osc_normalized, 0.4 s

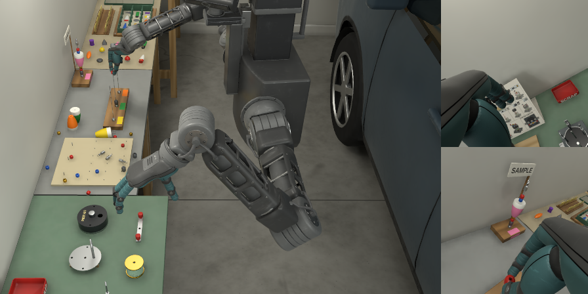R 491 -551 203, 21 10 -97, 40 -92 0, 2, tips 15 34 125, 16 58 126, 6 44 70, -10 40 62. L 382 529 552, 0 0 -100, -100 0 0, 96, tips 15 12 123, 21 -106 124, 4 -106 125, -13 -107 122. Base. Camera 375 1339 1389, -14 -75 -65, -99 15 4

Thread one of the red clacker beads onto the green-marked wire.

[0.000, 0.001, -0.109, 0.000, 0.000, 0.000, 1.00, 0.000, 0.000, 0.000, 0.000, 0.000, 0.000, 0.000, 0.000, 0.000, 0.000, 0.000, 0.000, 0.000, 0.000, 0.000, 0.000, 0.000, 0.000, -1.00, 0.000, 0.000, 0.000, 0.000, 0.000, 0.000, 0.000, 0.000, 0.000, 0.000, 0.000, 0.000, 0.000, 0.000, 0.000]
